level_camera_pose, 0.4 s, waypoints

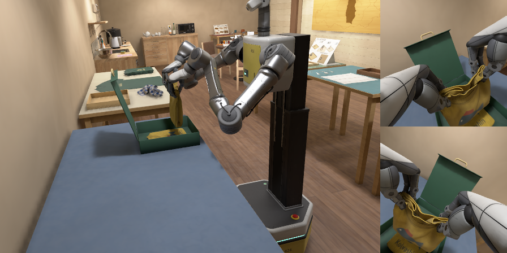R -129 373 1576, -1 98 -20, -94 -8 -33, 0, tips 16 38 135, 25 53 136, 5 55 137, -11 51 131. L -101 379 1465, -12 95 27, 99 9 13, 2, tips 16 -36 135, 25 -53 135, 5 -55 136, -11 -52 131. Base. Camera 649, -2 36 93, 100 7 0
R468593644499598480406492467000t500500500i500500500m500500500r500500500 L475595616488595527599509513002t500500500i500500500m500500500r500500500 B500500500

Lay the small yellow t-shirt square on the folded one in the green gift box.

R473600645509598483406503467000t507547473i492473485m500483490 L480602617498595530599498512000t507451473i492526486m500517491
